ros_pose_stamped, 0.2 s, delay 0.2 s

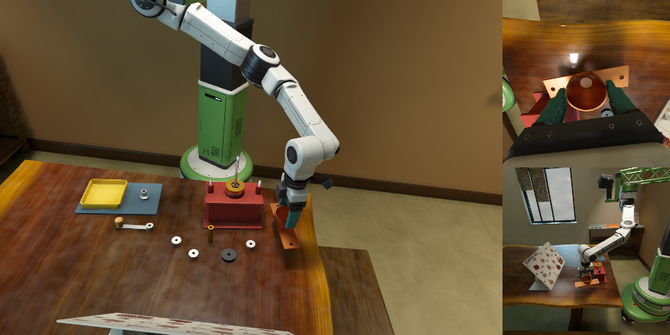R 454 580 118, 0 -1 -100, 77 64 0, 72. Base. Camera 1128 752 800, -72 -33 -61, -49 87 11
pose: {position: {x: 0.4538, y: 0.5802, z: 0.1184}, orientation: {x: 0.422, y: 0.906, z: -0.003, w: 0.003}}
gripper: {position: 0.0716}
base: {forward: 0.0000, left: 0.0000, turn_left: 0.000}

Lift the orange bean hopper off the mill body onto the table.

pose: {position: {x: 0.4532, y: 0.5796, z: 0.0556}, orientation: {x: 0.477, y: 0.879, z: 0.001, w: 0.000}}
gripper: {position: 0.0627}
